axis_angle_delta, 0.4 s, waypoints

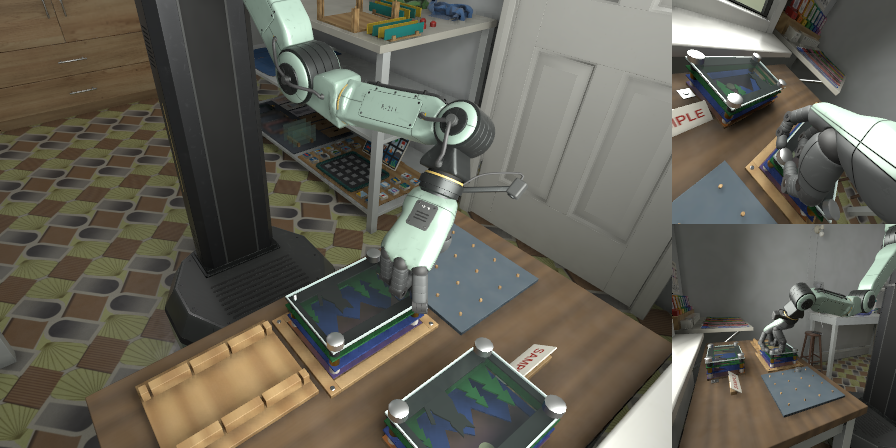R 731 -8 788, 0 0 -100, 31 -95 0, 0, tips 10 42 129, 36 70 131, 8 53 84, -13 50 75. Base. Camera 1057 -388 1304, -65 45 -61, 57 82 1

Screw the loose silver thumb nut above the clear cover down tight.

position: 0.0 0.0 -0.1; rotation: 0.38 0.89 -0.24 0.1; gripper: 0.0; thumb: 1.2 0.6 -0.4; index: -0.7 -0.7 -0.5; middle: 0.0 0.0 0.0; ring: 0.0 0.0 -0.1
base: 0.0 0.0 0.0
